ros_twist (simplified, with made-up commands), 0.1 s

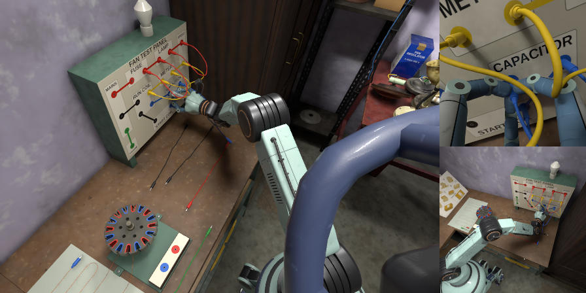R 659 -405 195, 100 -6 -7, -9 -63 -77, 6, tips 0 -10 130, 11 3 133, -11 3 133. Base. Camera 140 236 852, 26 -58 -77, -88 -46 5

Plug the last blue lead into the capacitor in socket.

twist: {linear: {x: 0.012, y: -0.003, z: -0.001}, angular: {x: 0.00, y: 0.00, z: 0.00}}
gripper: {position: 0.000}
thumb: {thumb_x: 0.000, thumb_y: 0.000, thumb_z: 0.000}
index: {index_x: 0.000, index_y: 0.000, index_z: 0.000}
middle: {middle_x: 0.000, middle_y: 0.000, middle_z: 0.000}
cmd_vel: {linear: {x: 0.000, y: 0.000}, angular: {z: 0.00}}
